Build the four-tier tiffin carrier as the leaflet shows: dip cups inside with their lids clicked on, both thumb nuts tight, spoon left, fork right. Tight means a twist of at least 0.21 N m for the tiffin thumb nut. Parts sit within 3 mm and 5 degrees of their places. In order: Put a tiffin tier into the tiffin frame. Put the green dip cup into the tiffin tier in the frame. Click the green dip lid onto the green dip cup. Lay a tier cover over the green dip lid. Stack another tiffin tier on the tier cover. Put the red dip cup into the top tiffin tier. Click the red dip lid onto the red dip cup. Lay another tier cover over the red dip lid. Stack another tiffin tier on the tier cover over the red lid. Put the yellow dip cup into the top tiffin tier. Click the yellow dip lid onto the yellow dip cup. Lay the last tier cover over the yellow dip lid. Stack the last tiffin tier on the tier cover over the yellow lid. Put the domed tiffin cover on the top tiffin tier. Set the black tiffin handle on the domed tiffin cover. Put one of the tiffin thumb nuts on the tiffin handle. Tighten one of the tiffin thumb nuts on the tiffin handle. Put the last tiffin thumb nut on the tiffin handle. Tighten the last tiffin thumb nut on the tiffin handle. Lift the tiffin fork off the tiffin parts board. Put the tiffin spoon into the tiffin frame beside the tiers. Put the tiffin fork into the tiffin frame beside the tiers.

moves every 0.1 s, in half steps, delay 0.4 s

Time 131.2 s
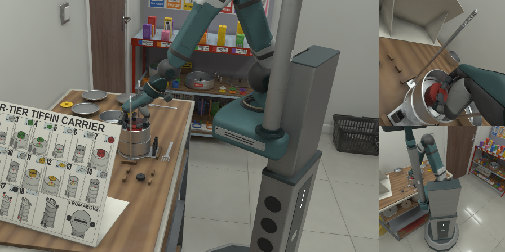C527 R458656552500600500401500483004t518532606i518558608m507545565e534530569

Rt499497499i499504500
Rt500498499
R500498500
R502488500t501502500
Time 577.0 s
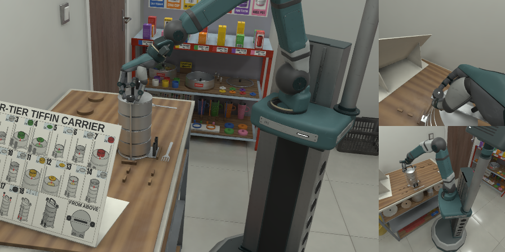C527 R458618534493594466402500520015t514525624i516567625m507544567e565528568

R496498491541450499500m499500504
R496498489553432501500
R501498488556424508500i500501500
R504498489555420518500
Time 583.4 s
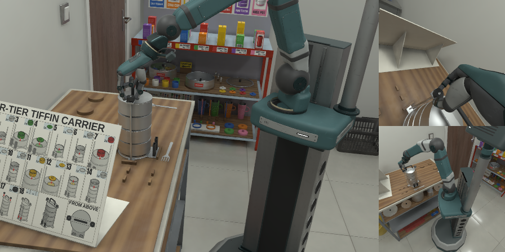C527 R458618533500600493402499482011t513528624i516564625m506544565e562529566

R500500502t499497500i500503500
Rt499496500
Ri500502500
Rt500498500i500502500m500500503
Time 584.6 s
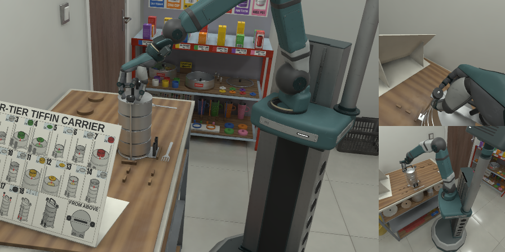C527 R458618534497597474400499508018t514524624i516570625m506543570e565528568

R510502490554422534500
R512504492550428542500t500504500i499495500
R511504494545438548500
R511506496539448549500i500495500
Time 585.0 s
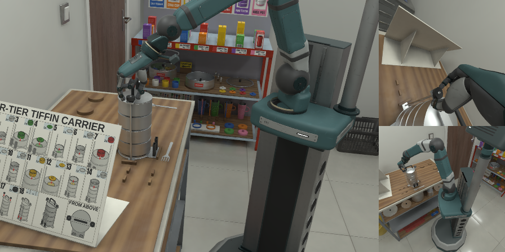C527 R458618534489598517415499448018t515524624i516570625m507543573e563529566

R509504498523470534500t500503501i500499500
Rt500504499i501492498m500500499
R500500500502498502500t501511497i502486496m500500497
R498500500497502495500t501516495i503480494
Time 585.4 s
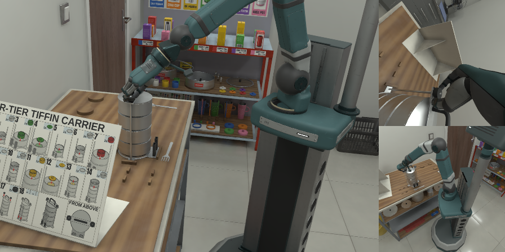C527 R458618533452582531444499417014t515526624i515567626m507543574e567527566

R496496501485520476500t502516495m500500497
R491494502470540457500t502518495i503481494m500500497
R489494504460556450500m500500497
R489496506452568455500m500500497
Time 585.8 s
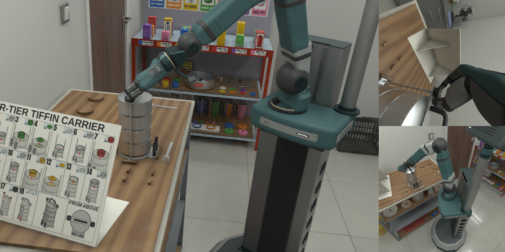C527 R458618533441574532451499413011t515528624i515565625m507543572e569527567

R492496509449576462500t502519494m500500497
R494498511446582468500
R495500513443582478500m500500497
R499500512443580488500
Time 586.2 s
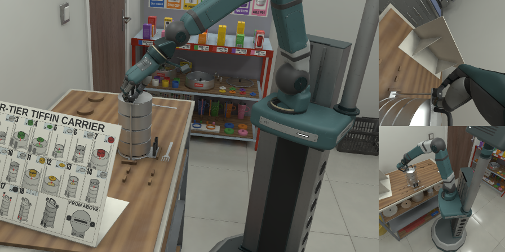C527 R458618533479595523423499436011t515528624i515564625m507543568e564528566

R501500513446574496500
R504502511449564499500t502513496i502485495m500501499
R503502507467540501500t501505499i501495499m500501500
R501500504t500499500i500501500m500500501
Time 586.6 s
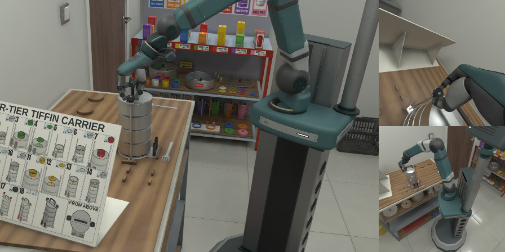C527 R458618534500600493402499483010t515529624i515564625m507543565e562529566

Rt500497500i500503500
Rt500496500i500504500
hold
Ri500503500
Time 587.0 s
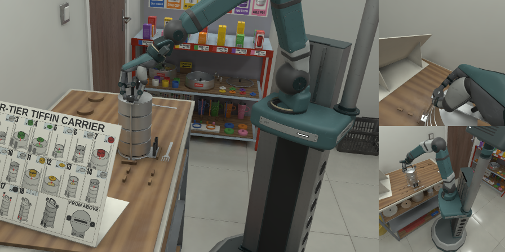C527 R458618534493594465402500520012t514528624i515565626m507544564e565528568

R500500500m500500504
R500500500504496501500t501499500m499500506
R499500496521474498500m499500506
R498498491541450499500m500500502
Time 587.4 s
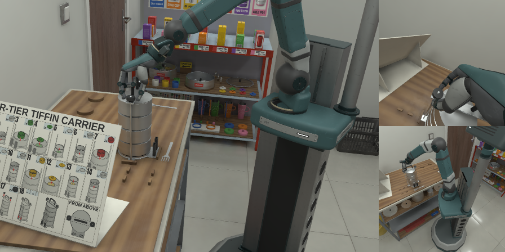C527 R458618534493594466402500520017t514524624i515569626m507544565e566528568

R496498489553432501500m500500502
R499498487556424508500m500500502
R504500489556420516500
R508502490556418526500m500500502
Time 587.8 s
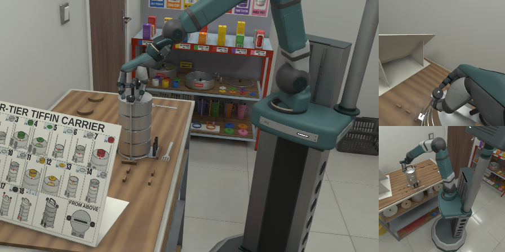C527 R458618534497597474400499508019t515523624i515571626m506543571e565528568

R510502490554420534500
R512504492550428542500t500504501i500494500
R511504494545438548500
R511506496539448549500t500504500i500494500
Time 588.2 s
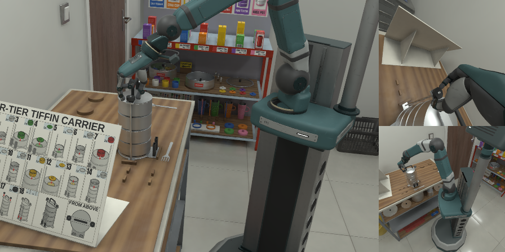C527 R458618534488598516414499448019t515523624i515571626m506543573e563529566

R509504498524470532500t500506500i500494500
R504502499510488512500t500503500i500499500
R500500500502498502500t500507498i501491497
R498500500497504497500t501514496i503484495m500500497
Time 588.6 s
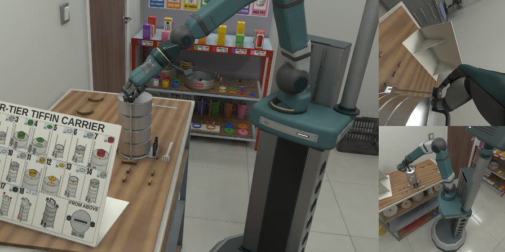C527 R458618533447579532447499415013t515527625i515566626m506543574e569527567

R494498501484520478500t501520493i503479492
R492494500470540459500i503480493m500500497
R489494504458556450500i503480493m500500497
R489494506453566453500t503520494m500500497
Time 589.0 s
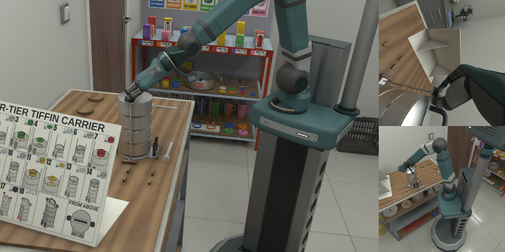C527 R459618533441574532451500413011t516528625i515565626m506543574e569527567

R490496508449576460500m500500497
R492498510446582468500
R496498511443582478500m500500497
R499500512445580488500
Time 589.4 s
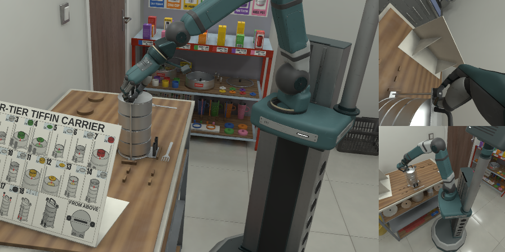C527 R458618533474593526427498432010t514529624i515564625m507543570e566528566

R501502513446574496500
R503502513449564501500t504515496i503486496m500500498
R504502509467540501500t501505499i501495499m500501500
Rt500499500i500501500m500500501
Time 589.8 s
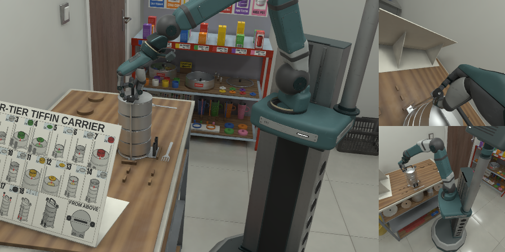C527 R458618534501599488401499489010t513529624i515564625m507543566e563529567

Rt499496500i499503500
Rt499495500i499504500
hold
Rt500497500m500500501
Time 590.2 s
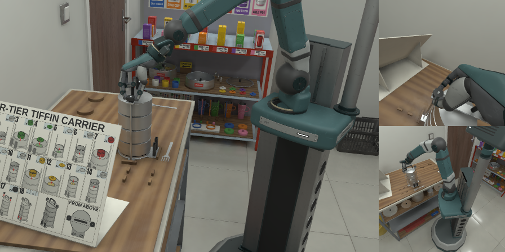C527 R458618534493594465402500520011t514528624i516565626m507544565e566528568

Rt501499500m500500504
Ri500501500m500500505
Rt502500500m500500505
Rm500500504
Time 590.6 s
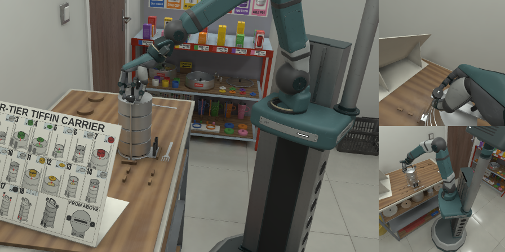C527 R458618534494594466402501520018t513524624i515569626m507543566e566528568

hold
Rm499500502
hold
Rm500501501
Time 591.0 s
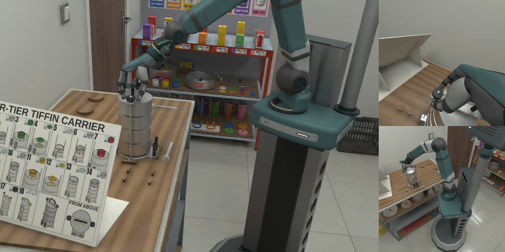C527 R458618534494594466402500520018t515523624i515570626m507543572e566528568

R498500500504496501500
R497498495521474498500
R498498491541450499500
R498498489553432503500
R501500488556424508500
R503500486556420516500
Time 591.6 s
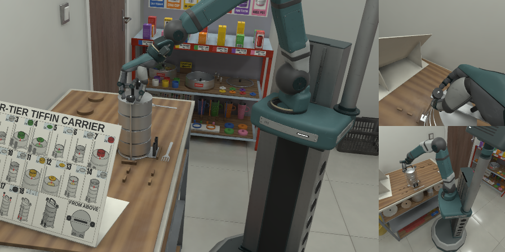C527 R458618534494594468401500517019t515523624i515570626m507544574e565528568

R506500489556418524500
R510502490552422534500
R512504492550428542500t500505500i500494500
R511504494545436548500
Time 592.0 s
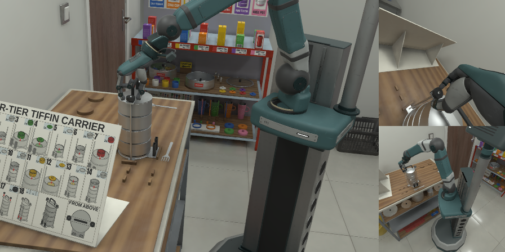C527 R458618534498600503405499468019t515523624i515570626m507544574e563529567

R511506496539448549500i500494500
R509504498523470534500t500500499i500498500
R504502499509488514500t500507498i501491497m500500499
Rt501514496i503483495m500500497
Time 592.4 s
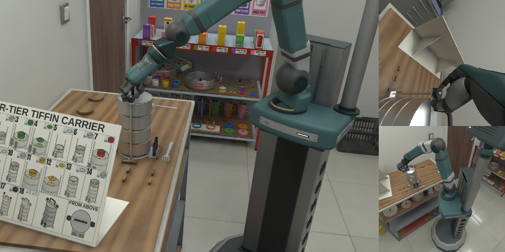C527 R458618533463588530436499423015t515525624i515568626m507544574e566528566

R500500500497504495500t502519495i504479493
R498496502485520476500m500500497
R494494501470540457500m500500497
R491494502458556450500m500500497
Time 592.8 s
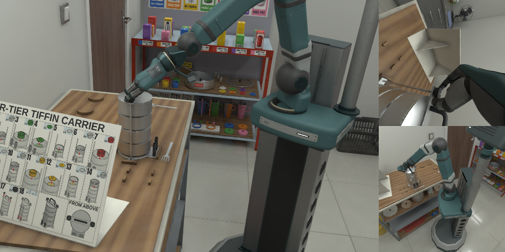C527 R458618533441574532452499413013t515527624i515565626m507544573e569527567

R490496506453568453500t502519494m500500497
R492496509447576460500
R494498511446582468500t505519495m500500497
R495498513443582478500t506517495i501484494m500500497
